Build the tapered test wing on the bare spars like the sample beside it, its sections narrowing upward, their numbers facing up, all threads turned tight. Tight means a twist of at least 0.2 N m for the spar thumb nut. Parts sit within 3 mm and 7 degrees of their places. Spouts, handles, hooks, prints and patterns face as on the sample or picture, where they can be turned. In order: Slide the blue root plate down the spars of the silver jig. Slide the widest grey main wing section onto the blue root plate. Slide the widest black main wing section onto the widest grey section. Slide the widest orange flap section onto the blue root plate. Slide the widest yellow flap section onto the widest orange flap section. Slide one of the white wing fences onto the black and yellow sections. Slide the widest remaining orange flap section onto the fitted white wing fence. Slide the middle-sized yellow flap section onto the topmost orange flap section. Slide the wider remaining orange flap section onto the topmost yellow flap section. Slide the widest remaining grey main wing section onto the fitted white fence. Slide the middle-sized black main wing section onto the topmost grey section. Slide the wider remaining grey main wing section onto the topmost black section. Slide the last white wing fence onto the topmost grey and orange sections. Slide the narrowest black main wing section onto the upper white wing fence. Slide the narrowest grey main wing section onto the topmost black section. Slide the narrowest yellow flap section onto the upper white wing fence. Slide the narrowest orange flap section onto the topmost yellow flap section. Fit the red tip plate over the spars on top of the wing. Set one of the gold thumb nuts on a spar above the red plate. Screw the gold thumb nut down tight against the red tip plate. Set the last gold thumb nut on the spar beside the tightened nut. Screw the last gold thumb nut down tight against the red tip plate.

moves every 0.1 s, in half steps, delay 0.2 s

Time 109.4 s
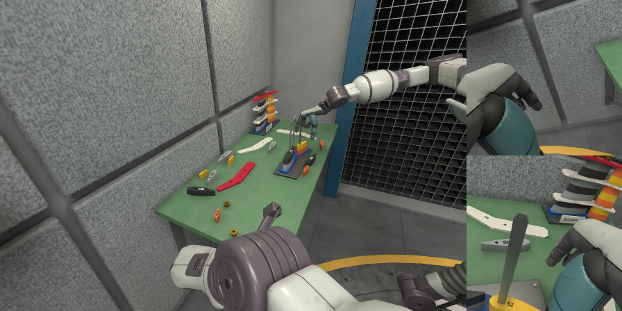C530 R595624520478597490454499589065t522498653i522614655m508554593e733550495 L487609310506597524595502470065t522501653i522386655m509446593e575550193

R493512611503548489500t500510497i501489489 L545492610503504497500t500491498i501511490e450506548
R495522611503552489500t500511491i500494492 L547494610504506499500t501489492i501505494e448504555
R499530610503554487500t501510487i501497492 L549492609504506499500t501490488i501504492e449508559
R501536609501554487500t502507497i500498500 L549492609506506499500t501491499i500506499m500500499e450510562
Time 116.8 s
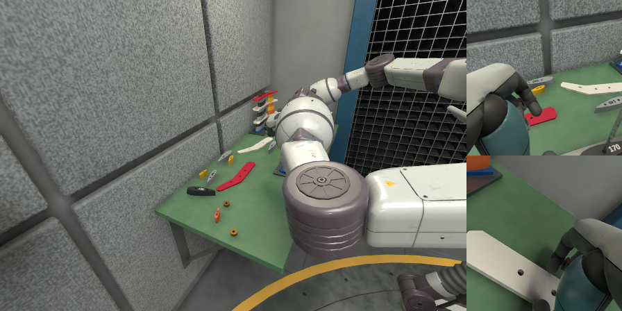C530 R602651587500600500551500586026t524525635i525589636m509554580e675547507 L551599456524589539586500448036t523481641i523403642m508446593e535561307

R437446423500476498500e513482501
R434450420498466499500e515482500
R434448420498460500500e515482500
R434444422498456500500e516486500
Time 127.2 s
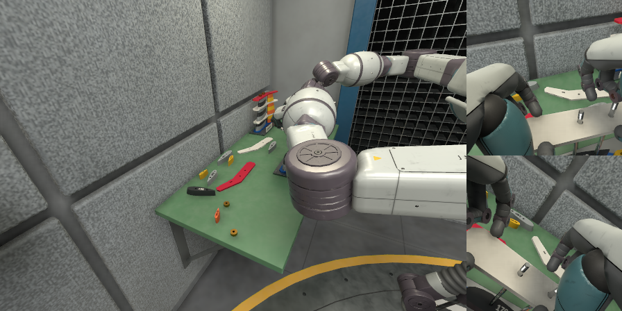C530 R574597494500600500413499549035t521520640i523597641m508554587e709542504 L561596472524589539586500448026t524472633i525408637m509444578e540560325

R502492500 L500508500
R500482500m500501503 L500518500
R498460500m500500501 L500536500
R500444500 L500552500
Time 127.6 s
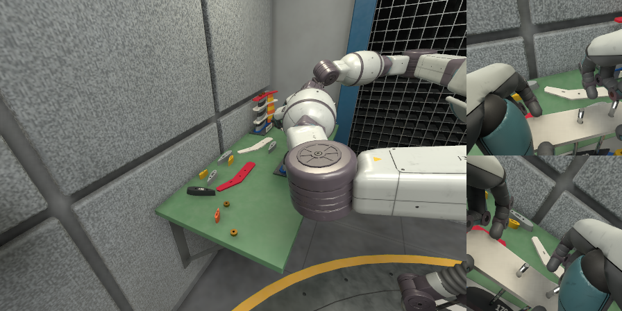C530 R574596494500600501413499549035t523520641i523597642m508554592e710542504 L561598472524589539586500448026t525472633i525408637m509444578e540560325

R500448498500498500500 L500558498
R500462498 L500558500
R500478500 L500558500
R500490502 L500558500
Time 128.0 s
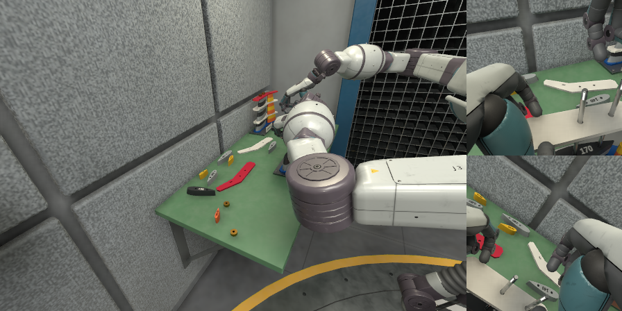C530 R574585494499600501413499549035t523520641i523597642m508554593e709542504 L561608472524589539586500448026t525472633i525408637m509444578e541567324

R500496500 L500560500
L500558500
L500558498498500500500
L500556498
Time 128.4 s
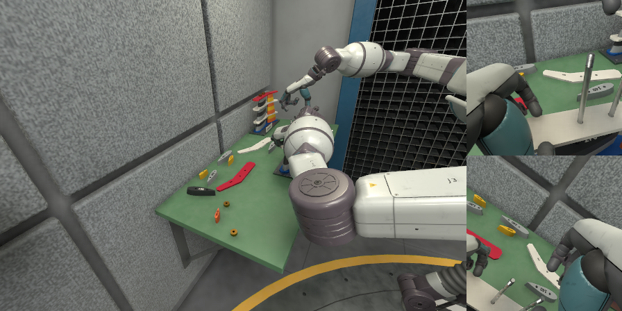C530 R574583494500600501413499549035t523520641i523597642m508554593e709541504 L561621472524589539586500448026t525472633i525408637m509444578e543575323

L500550500
L500540500
L500528500
L500518500
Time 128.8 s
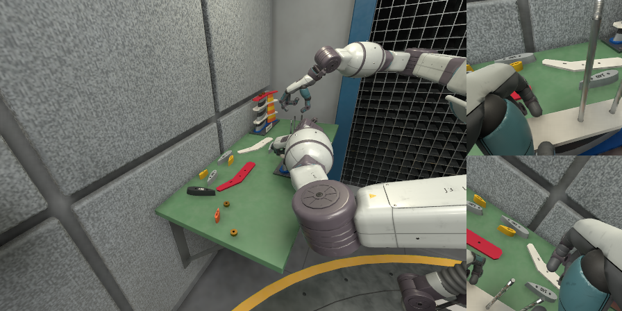C530 R574583494500600501413499549035t523520641i523597642m508554593e709541504 L562633472524589538586499448026t525472633i525408637m509444578e546583323

L500512500
hold
L500506498
hold
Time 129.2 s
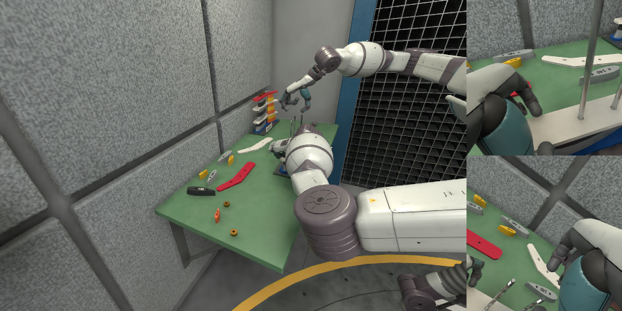C530 R574583494500600501413499549035t523520641i523597642m508554593e709541504 L562636472524589538586500448026t525472633i525408637m509444578e547586323

hold
L500500500500500500500
hold
hold
hold
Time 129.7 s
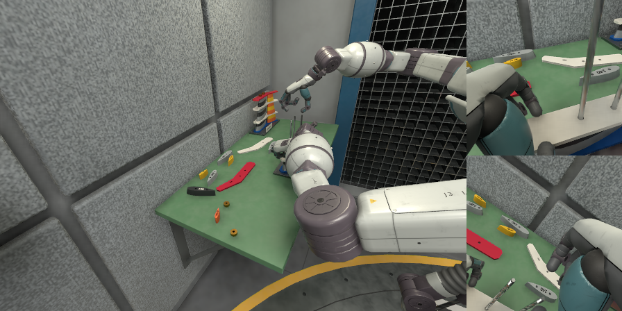C530 R574583494500600501413499549035t523520641i523597642m508554593e709541504 L562636472523589539586500448026t525472633i525408637m509444578e547586323

Lt500492498i500508498
Lt500497499i500503499
Lt500501500i500500501
Li500499502
Lt500501500i500499503
Lt500502500i499498503
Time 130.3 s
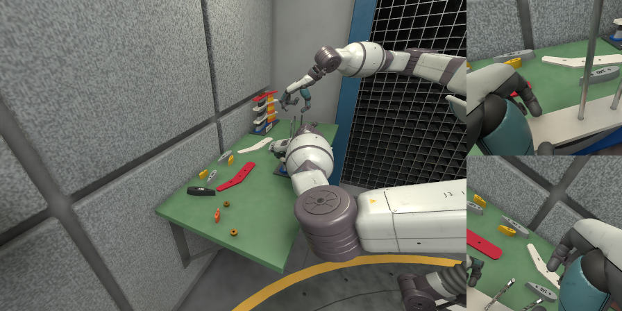C530 R574583494500600501413499549035t523520641i523597642m508554593e709541504 L562636472523589539586500448026t525473633i525408637m509444578e547586323

Lt500503501i499497505
Lt499504503i499497506
Lt500503503m500500501
Lt499503504i500500499m500501506
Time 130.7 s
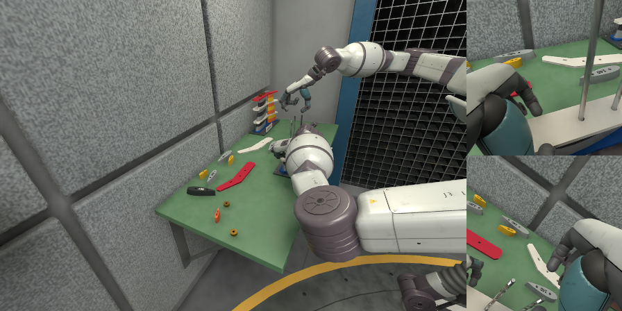C530 R574583494500600501413499549035t523520641i523597642m508554593e709541504 L561636471523589539586500448031t525475634i524405642m509444578e547586323

Lt498502503i500501496m500501507
Lt499502503m500500507
Lm499500507
Lm499500507
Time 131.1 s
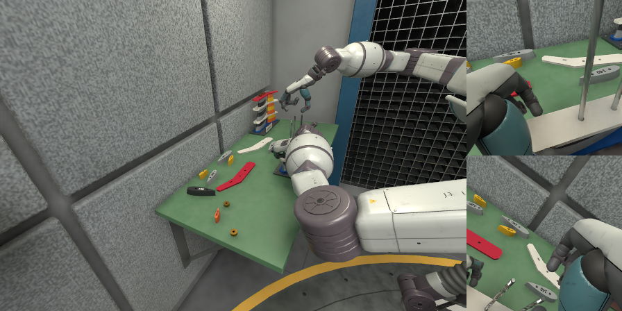C530 R574583494500600501413499549035t523520641i523597642m508554593e709541504 L562636471523589539586500448034t523479638i524405642m509445584e547586323

hold
Lm500500503
Rt501498502i500503503m500500502
Rt501490509i502512510m499503521
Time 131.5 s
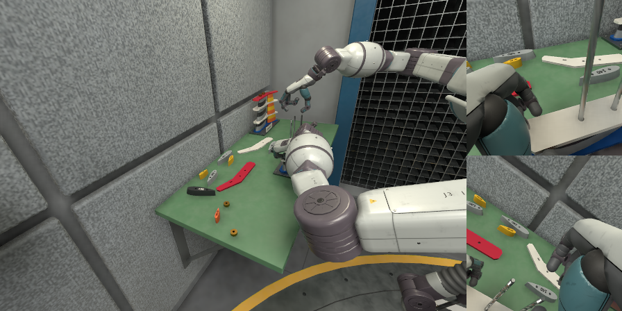C530 R574583494500600501413499549035t523520641i523597642m508554593e709541504 L562636471523589539586500448035t523480639i524404641m508445592e547586323

Rt499478512i505524512m498527549
Rt499472509i507525508m500554555
Rt497479503i507515502m501565539
Rt502488499i506505500m502552514
Rt500495499i504505499m502529502
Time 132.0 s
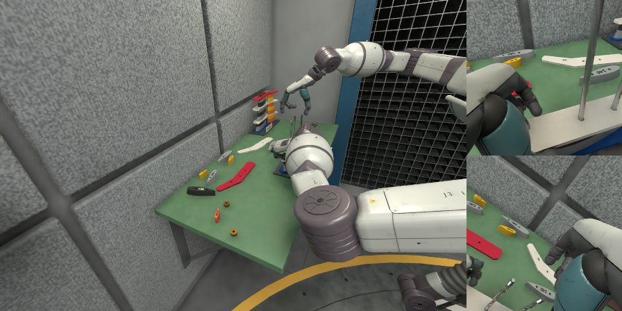C530 R574583494500600501413499549079t522499653i527621655m507576640e709541504 L562636471523589539586500448035t524480640i524404641m508445592e547586323

hold
hold
Rm500501500
R502498500500496500500t499507501i500494501m500498500
